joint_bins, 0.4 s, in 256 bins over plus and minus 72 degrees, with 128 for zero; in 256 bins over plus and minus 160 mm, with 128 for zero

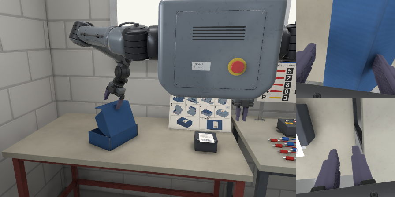R joints 89 43 -108 107 -72 -7 -30, 441 -221 201, 1 0 -100, 6 -100 0, 23. L joints 107 61 -129 99 -70 -20 -79, 488 504 241, 17 38 -91, -38 -83 -42, 94. Torso joints 570. Base. Camera -716 84 599, 95 16 -26, 17 -99 0

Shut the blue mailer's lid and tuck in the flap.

128 128 128 128 128 128 128 62 125 129 131 125 129 127 124 254 129 128 128 128
